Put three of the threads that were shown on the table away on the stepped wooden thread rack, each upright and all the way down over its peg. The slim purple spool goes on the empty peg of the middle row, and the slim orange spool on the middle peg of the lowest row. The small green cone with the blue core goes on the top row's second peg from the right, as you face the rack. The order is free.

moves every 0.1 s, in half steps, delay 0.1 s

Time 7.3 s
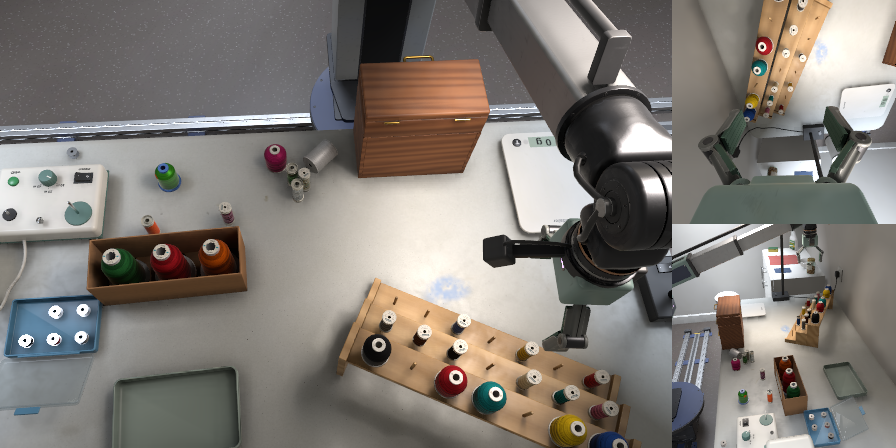C565 R563655301497600497502503600096e562607326

hold
R492504506
R477510517498498500466
R455520534496496502500
R432530551494494502500
R415540562492492504500
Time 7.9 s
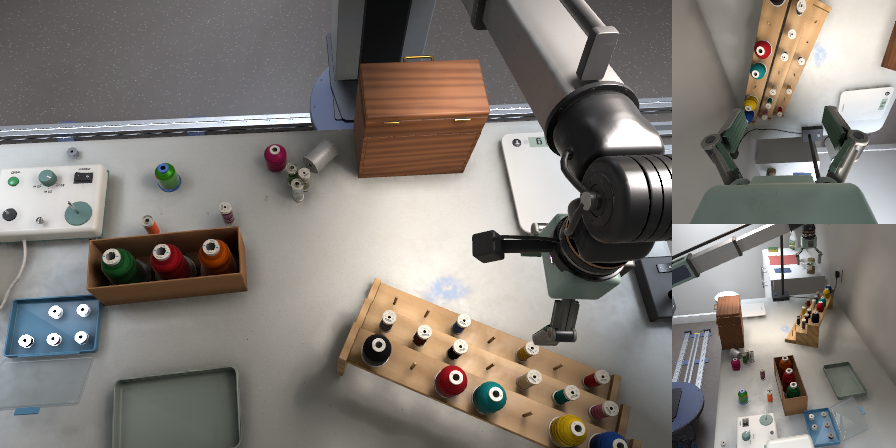C565 R560656304497600496501504600086e560608329

R405544570490488504500
R399546574488486505500
R397546576488484505500
R395546578488484507500
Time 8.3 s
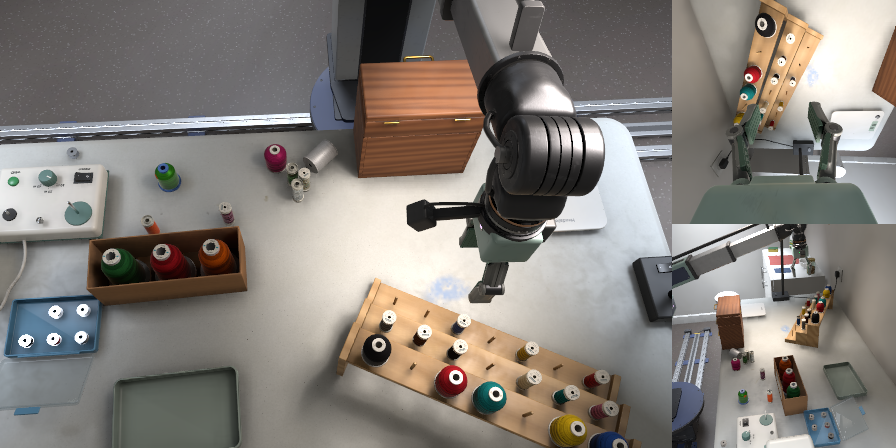C565 R544664315496599490495509599062e546615344

R397546576488484509500
R397546576488482511500
R399546576487482513500
R397546576487482515500
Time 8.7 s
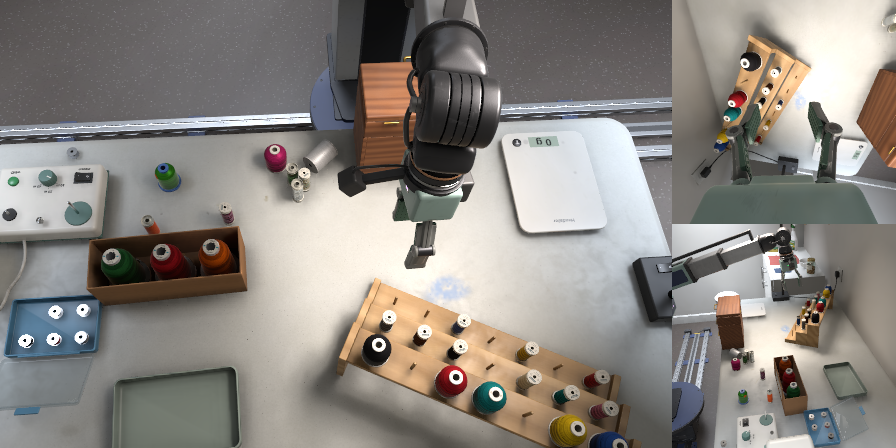C565 R523673330491598481482517597062e529626367

R397546576487482515500
R397546576489482518500
R397546576489482520500
R397546576491484520500
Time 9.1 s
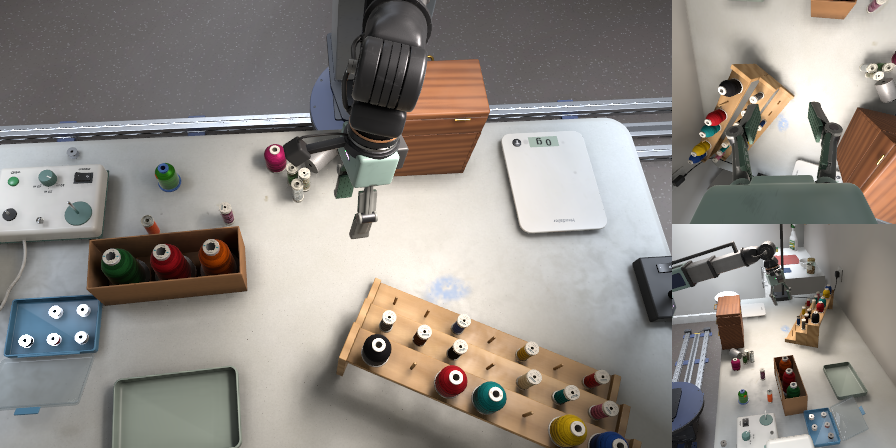C565 R507680342486595474471522593062e520633381

R397546576491484522500
R395546576493486522500
R397546576495486524500
R397546576497488524500
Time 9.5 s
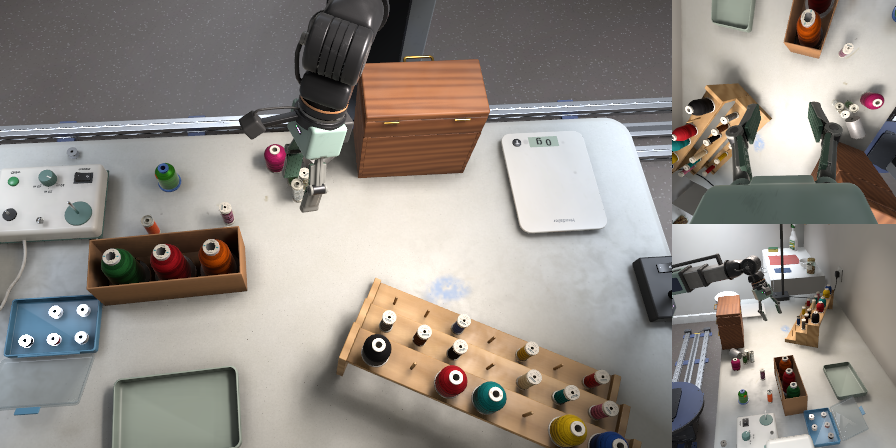C565 R487689357476591466458522588062e507645401

R397546576497488524500
R397548576499490524500
R397548576499492524500
R399550574501494524500
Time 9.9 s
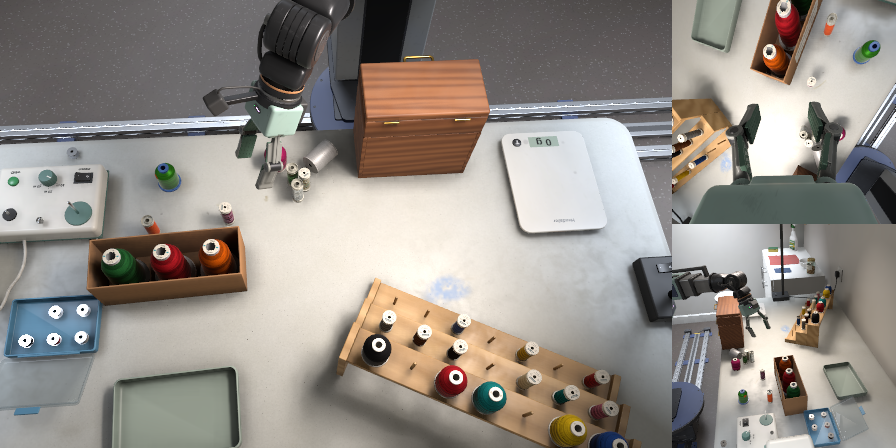C565 R471697369467587463450517585062e499652412

R399552574501496524500
R399558572503496522500
R399562570505498522500
R405566562505500520500
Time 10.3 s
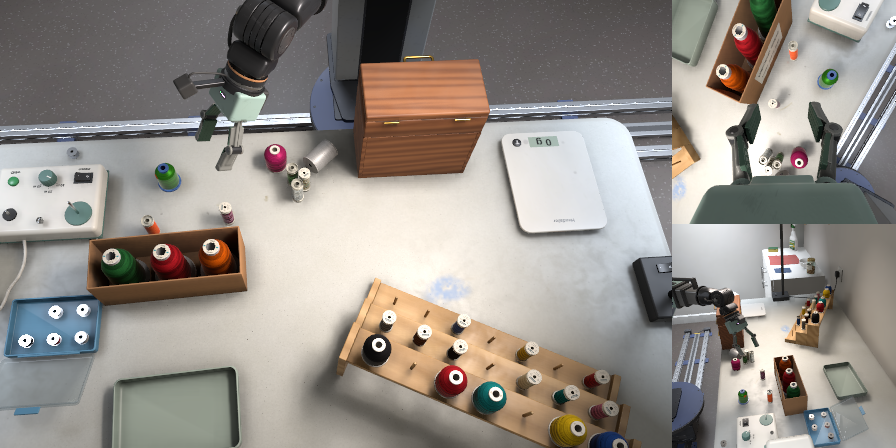C565 R453706382457582462445510583062e490662425

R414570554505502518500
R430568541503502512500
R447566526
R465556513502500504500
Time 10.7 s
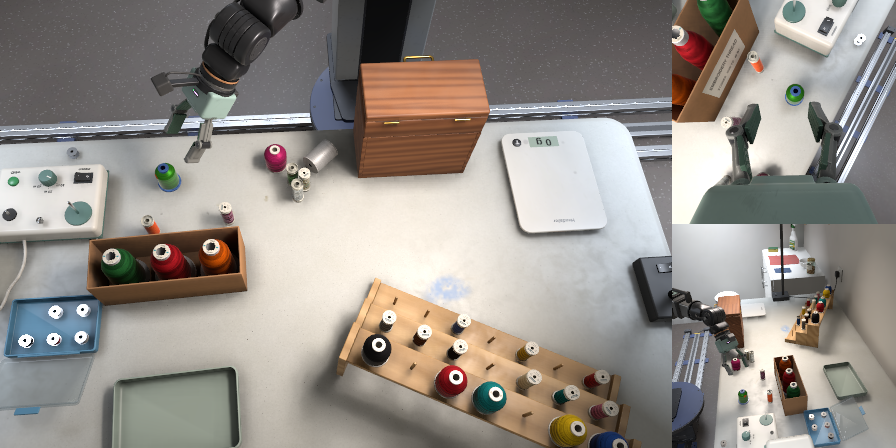C565 R436719393448578464445501583062e480676433

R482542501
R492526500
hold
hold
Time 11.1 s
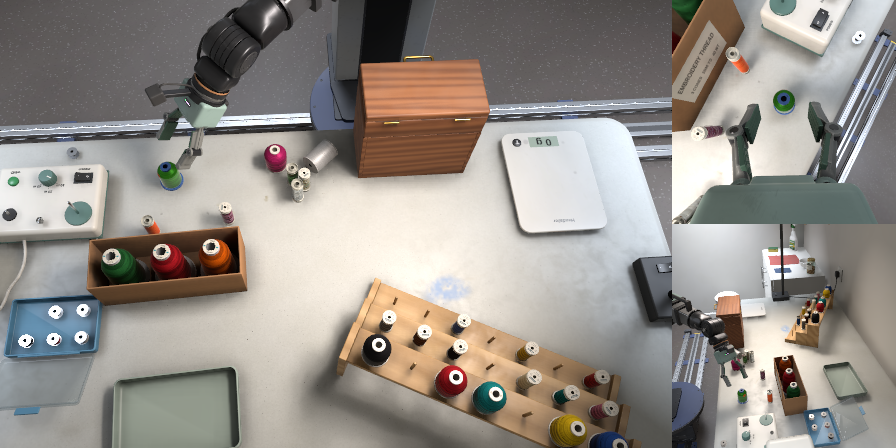C565 R433726393447577465444500583062e479681433

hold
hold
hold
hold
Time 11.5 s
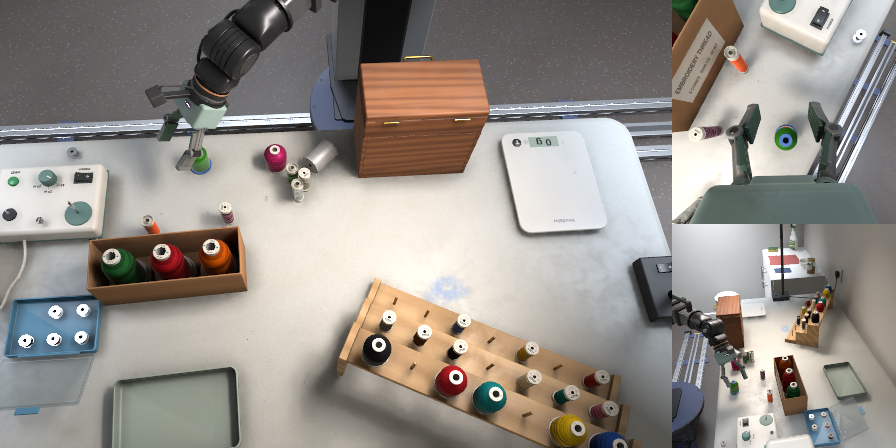C565 R433727393447577465444500583062e479681433

R514500507500504498500
R529498517500508498500
R549496528502516496500
R561494537502520496500
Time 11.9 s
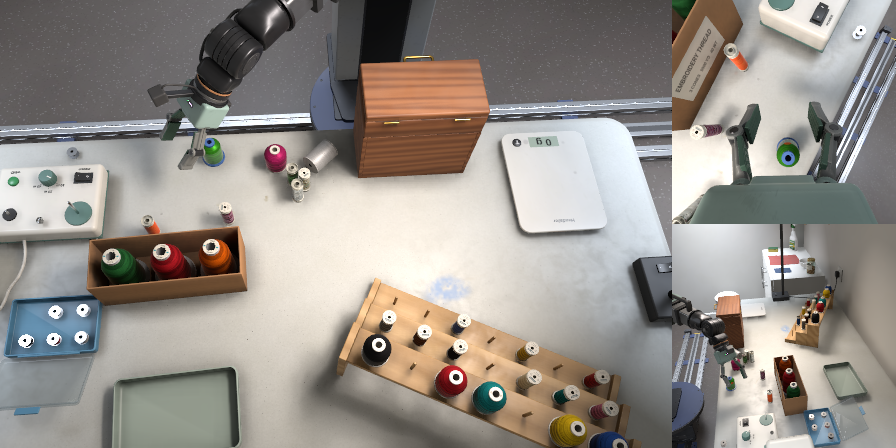C565 R435727394447577466446500584062e480681433

R563496537502522496500
R557496534502520496500
R543498526502514498500
R531498517502510498500
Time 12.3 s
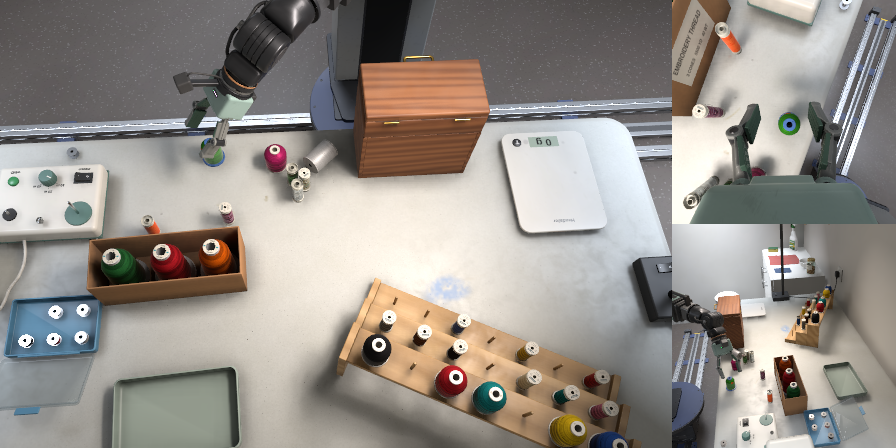C565 R445726400445579473457500590062e491679436

R518500511
hold
hold
hold
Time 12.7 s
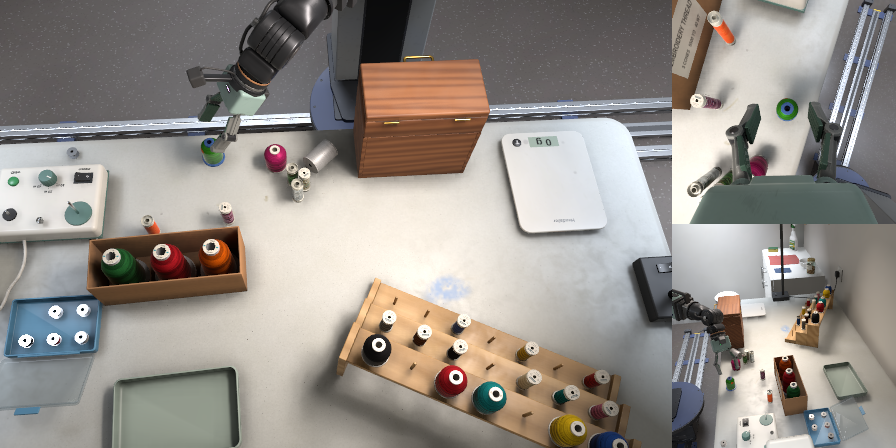C565 R449725403444580476461500592062e494679437

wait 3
R504512504
R508526508
R504542508
R498550506
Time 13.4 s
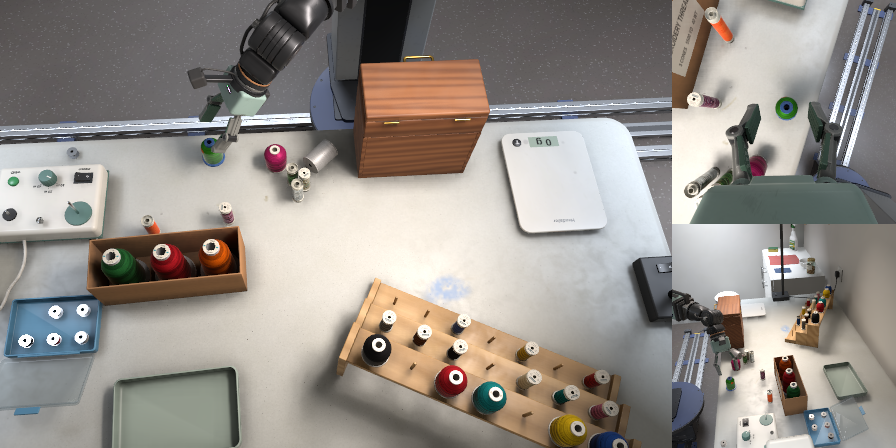C565 R450728404444580476461500592062e495682438

R492548500
R490542498
R490532496
R490524496
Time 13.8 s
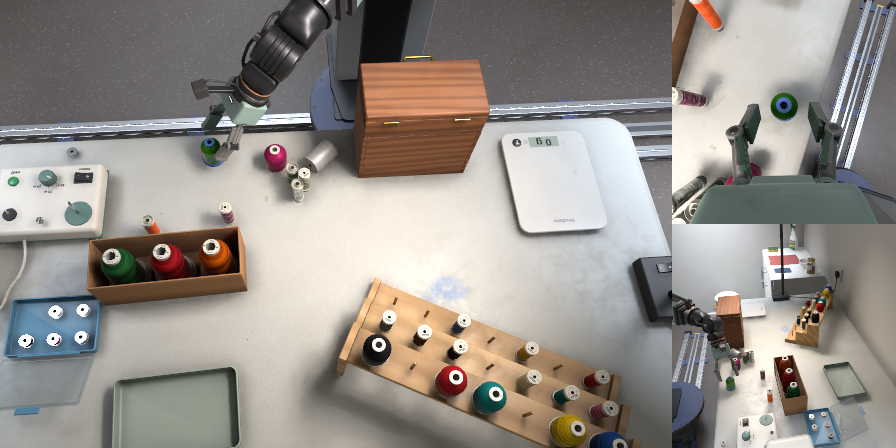C565 R449736404444580476461500592062e494687438

R494516498
hold
hold
R500498500500500500467
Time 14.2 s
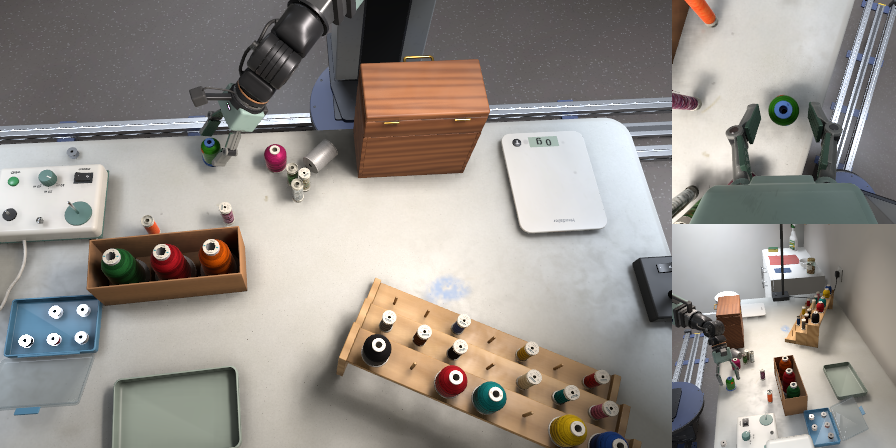C565 R447739403444580476461500592062e493690437

hold
hold
hold
hold
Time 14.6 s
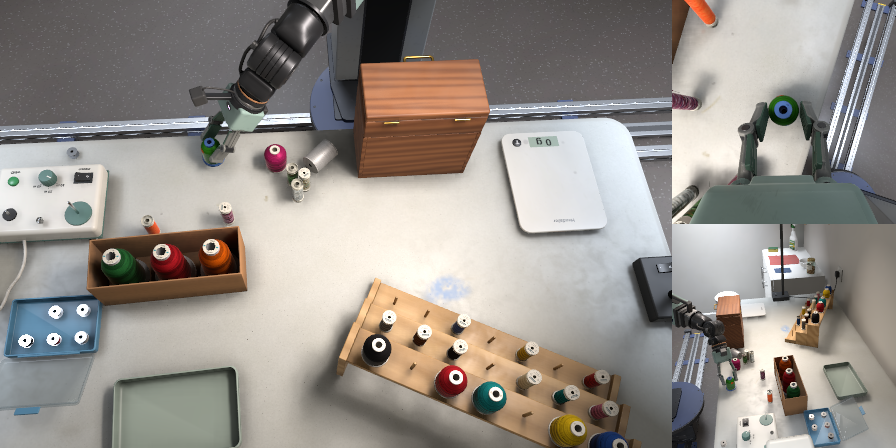C565 R447739403444580476461500592037e493689437

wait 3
R500482500
R504462496
R519438477500494500500
R538428454500488500500
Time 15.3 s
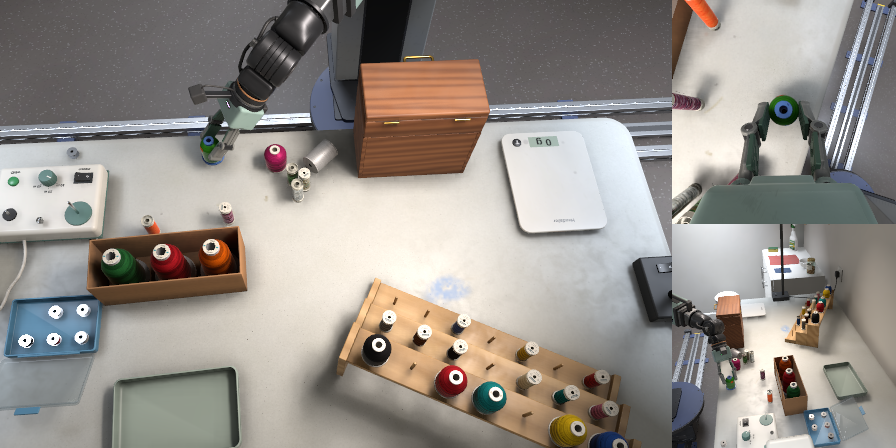C565 R448736403444580476461500592037e493687437

R557428428500482500500
R570434413500478500500
R576442403498476500500
R580446401498474500500
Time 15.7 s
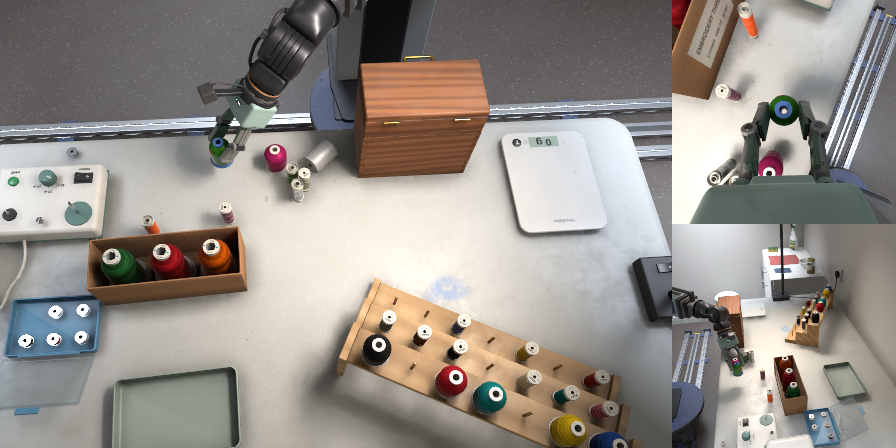C565 R456724393447580472453500588037e499678431

R580450399498474500500
R582452399500474500500
R582454397500474500500
R582454399500474500500
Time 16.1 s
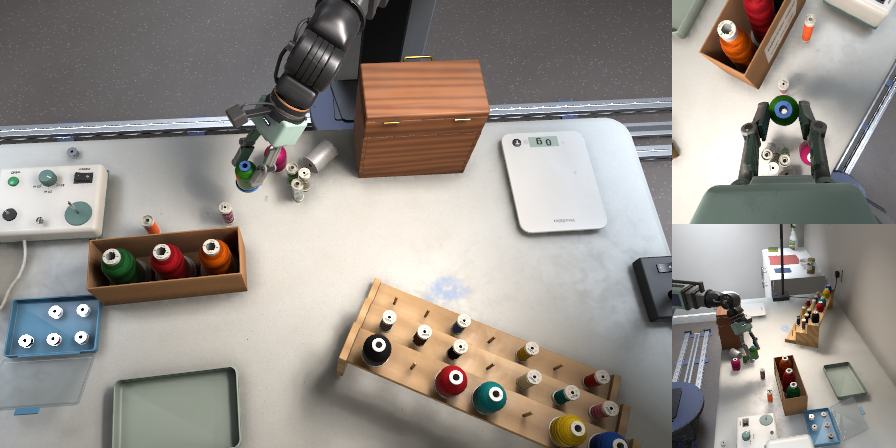C565 R470715375452579464440500580037e507670419

R582454399498474498500
R582456399500476498500
R582458397500476498500
R582458397500478500500
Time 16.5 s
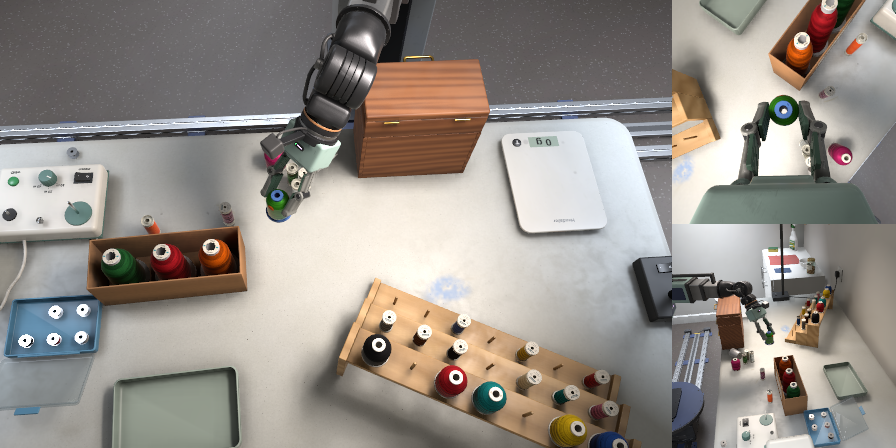C565 R485707358458580457428500570037e515663406

R584458397498478500500
R584456399498478500500
R584458399498478500500
R582458397500480500500
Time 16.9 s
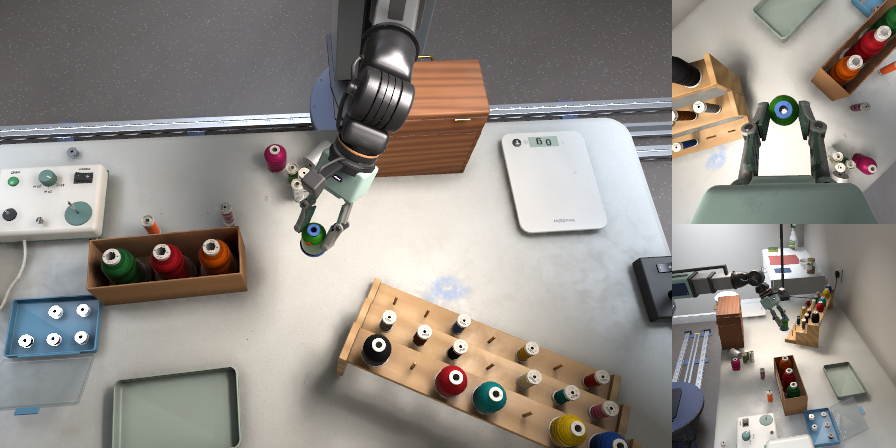C565 R500699339464580452420500559037e524657391

R582460397500480500500
R582462395500482500500
R584470395500482500500
R584474395498482500500
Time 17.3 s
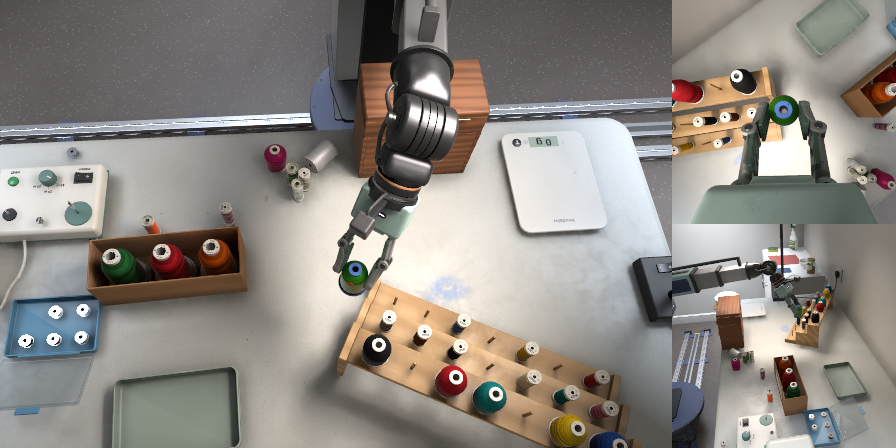C565 R516691319471580447412499548037e536649371

R580484399498484498500
R572496405498486498500
R555518422500490500500
R538534444500494500500
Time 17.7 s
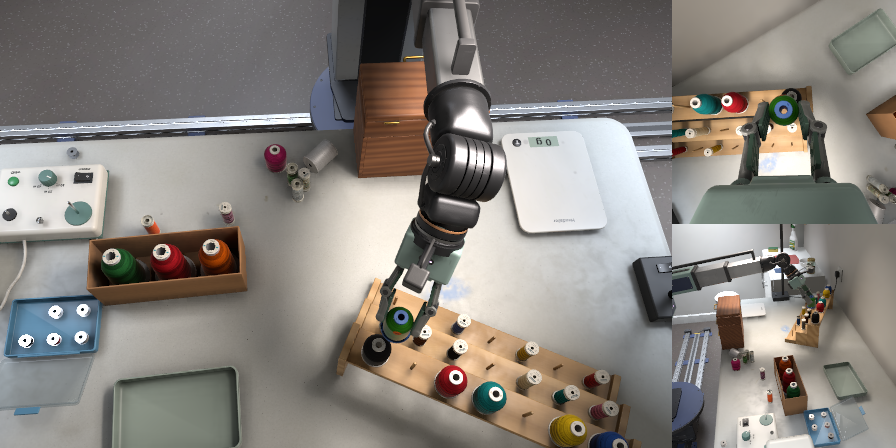C565 R530689301476580445408500540037e544648356

R519540469
R507534486
R500520496
hold
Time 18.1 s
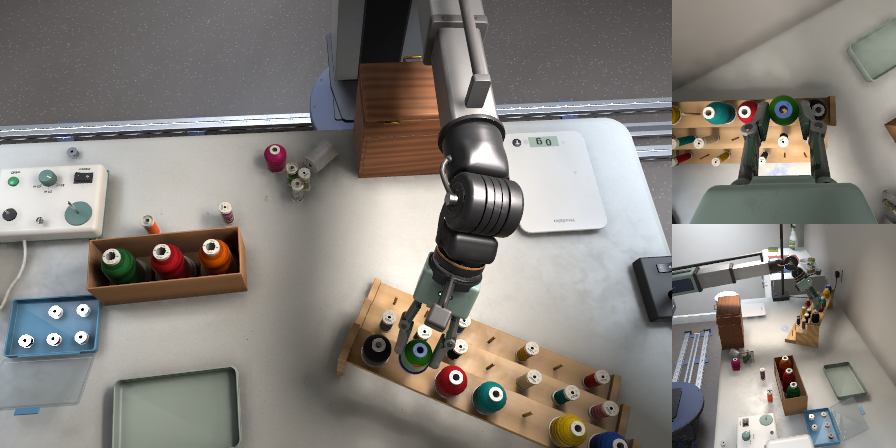C565 R533695296477580444408500538037e546653352

hold
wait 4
R502502500
R506504498
R508508496
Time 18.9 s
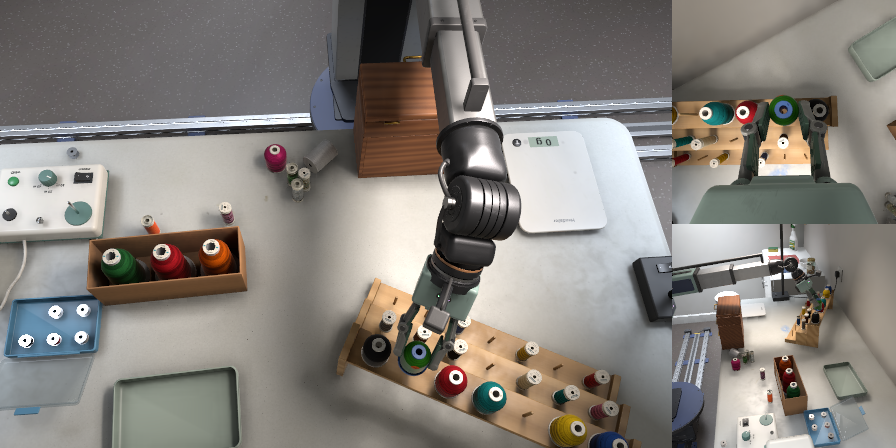C565 R533696296477580444408500538037e546654352

R506510496
R504510496
R502512498
R500512500
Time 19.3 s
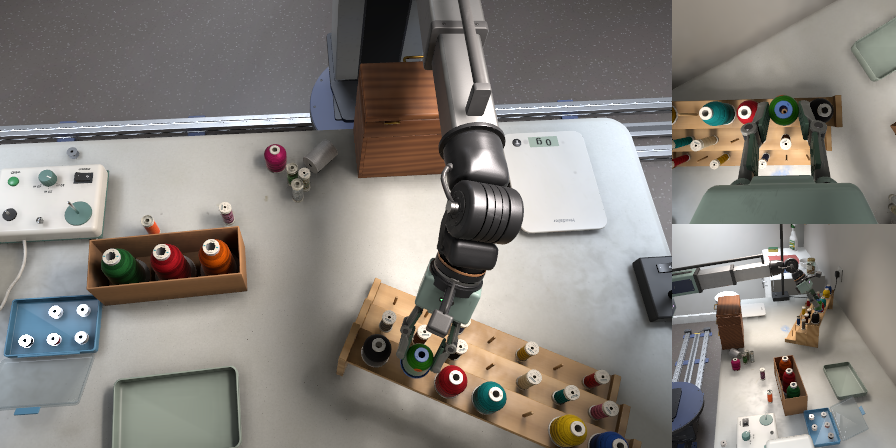C565 R534698295477580444408500538037e547655352

R500512500
R498512500
R500512500
R500512500
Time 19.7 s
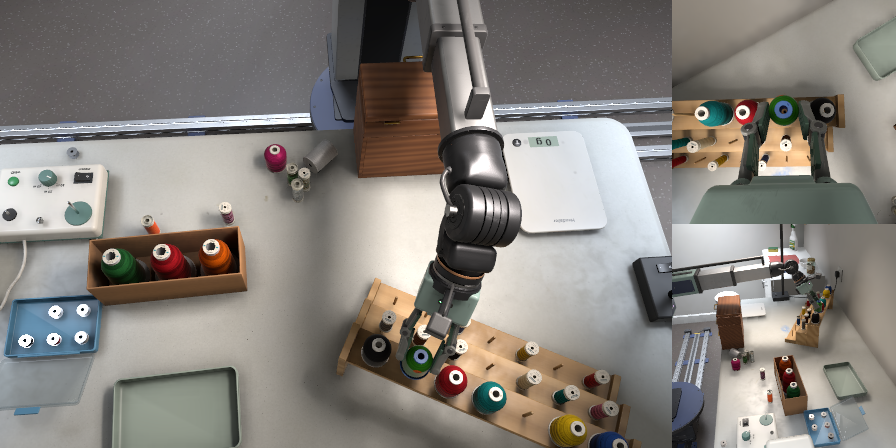C565 R534700295477580444408500538037e547657352

R500512500
R500512500
R500514500
R500514502
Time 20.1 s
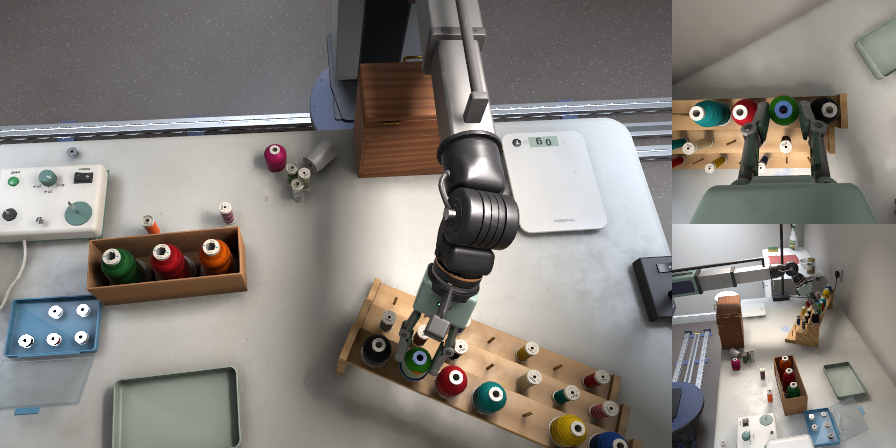C565 R534702295477580444408500538037e547659352

R500512502
R500512500
R500512500
R500512500
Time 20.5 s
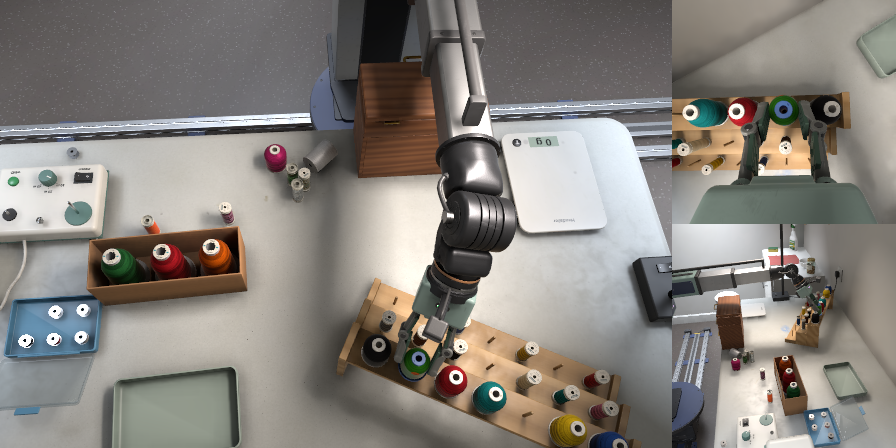C565 R534704295477580444408500538037e547661352

R500512500
R500512500
R500514500
R500510500
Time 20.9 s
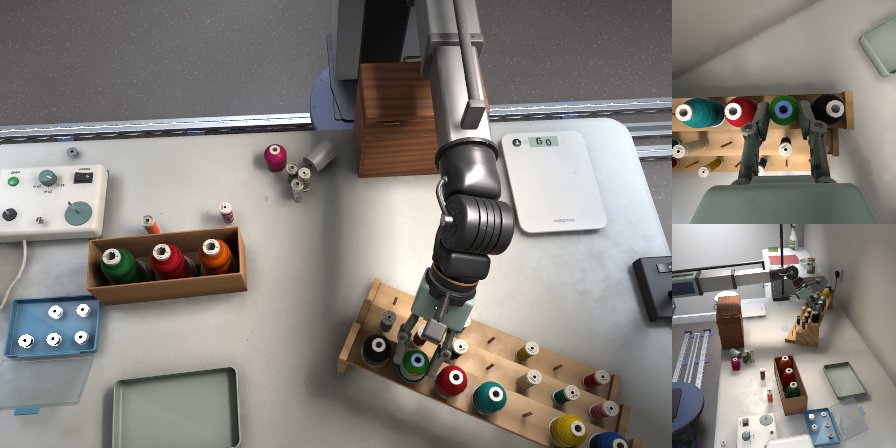C565 R534707295477580444408500538037e547663352

R500506500
hold
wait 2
R500502500500500500510
R500502500500500500505
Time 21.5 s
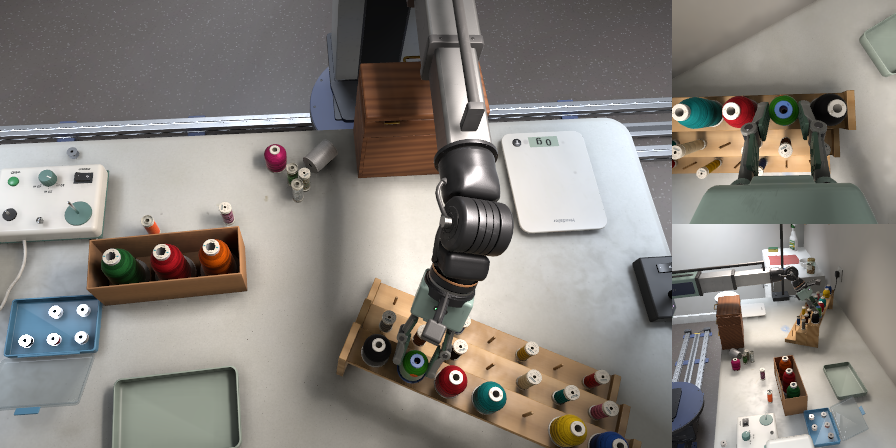C565 R534707295477580444408500538037e547664352

hold
hold
hold
hold
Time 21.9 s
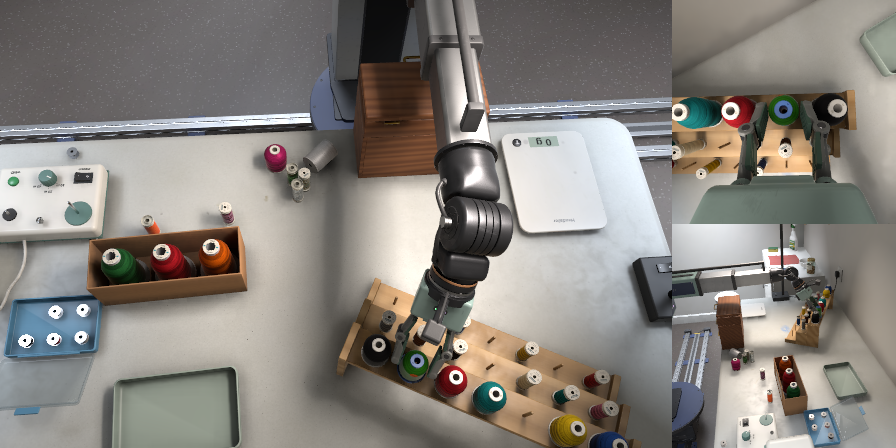C565 R534708295477580444408500538042e547664352

R500498502
R504486510
R507470522
R502452540
R490444558
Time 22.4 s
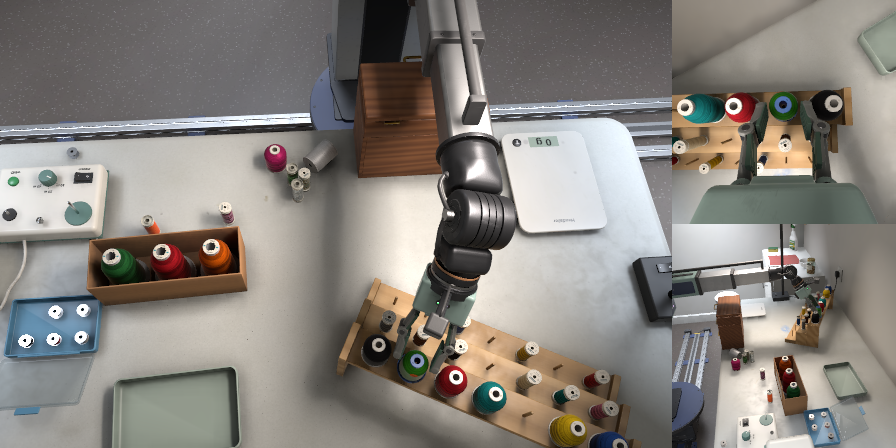C565 R535703298477580444408500538042e548660355

R459454572500504500500
R429474579502508500500
R405492578502510500500
R395502574502512500500
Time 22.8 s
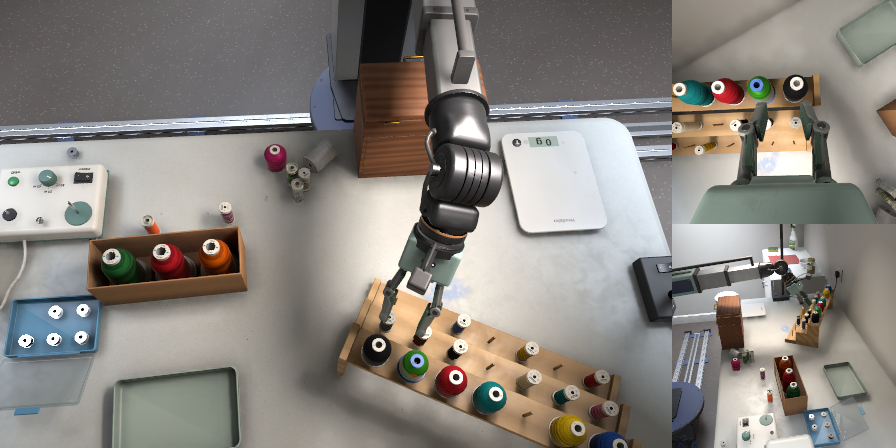C565 R525697311475580445409500542042e540655367

R393508572502512500500
R391512569502512498497
R391514569502512498500
R389514569502514500500
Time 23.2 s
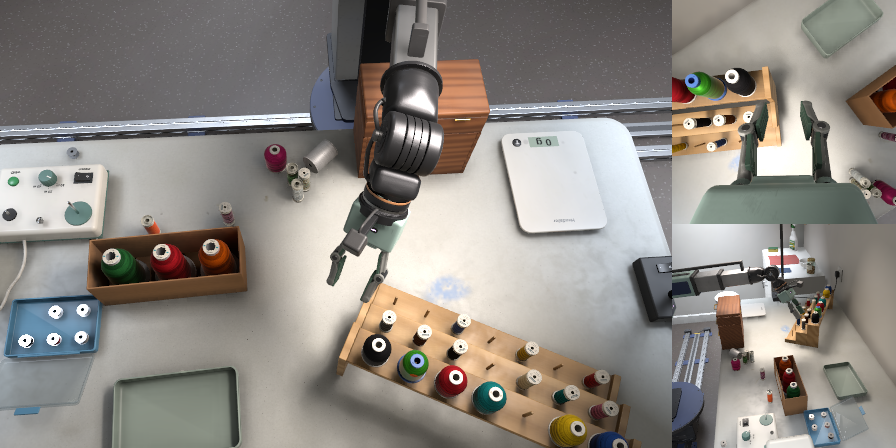C565 R506699324472581448412500548041e525656378

R391516567502514500500
R389518567502514500500
R389518565502512500500
R389518565502514500500
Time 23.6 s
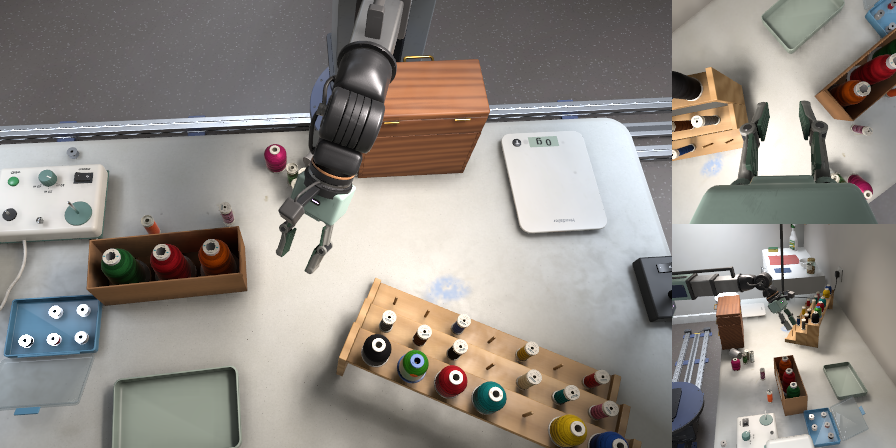C565 R489702334469581451416500554039e515658385

R389518565502514500500
R391518565502514498500
R391520565502514498500
R389522565502514500500
